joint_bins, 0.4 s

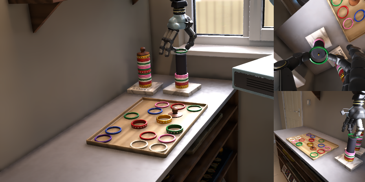R joints -9 29 -11 106 7 46 -84, 694 3 229, 0 0 -100, 20 98 0, 52, tips 0 -39 164, 30 95 176, 0 36 166, -30 95 176. Torso joints 524. Camera -700 1263 671, 78 -54 -33, -59 -80 -8

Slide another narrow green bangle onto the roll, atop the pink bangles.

127 130 130 147 129 86 129 61 128 128 128 128 128 128 128 128 128 128 128 128 128
